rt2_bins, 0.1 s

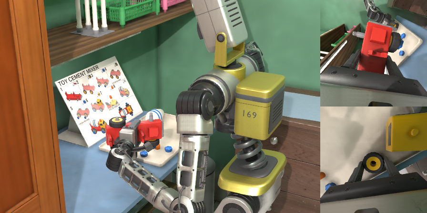R 333 -294 19, 23 -8 -97, -35 -94 0, 57. L 343 86 178, 26 -97 0, 0 0 -100, 70. Base. Camera -505 1361 913, 47 -79 -38, -86 -50 -1

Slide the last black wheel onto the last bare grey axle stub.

0 128 128 132 128 128 128 147 128 128 128 128 128 128 117 128 128 128
